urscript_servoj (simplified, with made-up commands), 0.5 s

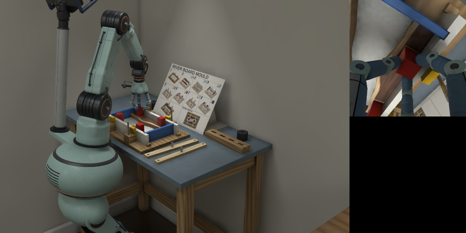R joints -27 15 118 -5 40 33, 358 192 92, 0 1 -100, 100 -2 0, 27, tips 0 -19 144, 20 10 145, -20 11 145. Torso joints 270. Base. Camera -955 -1598 931, 61 70 -37, 75 -66 0
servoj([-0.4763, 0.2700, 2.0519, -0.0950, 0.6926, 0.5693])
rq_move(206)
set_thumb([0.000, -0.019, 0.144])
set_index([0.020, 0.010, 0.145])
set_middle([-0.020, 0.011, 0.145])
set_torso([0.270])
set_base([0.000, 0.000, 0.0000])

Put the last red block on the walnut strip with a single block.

rq_move(152)
set_thumb([0.000, -0.039, 0.145])
set_index([0.037, 0.021, 0.146])
set_middle([-0.037, 0.021, 0.146])
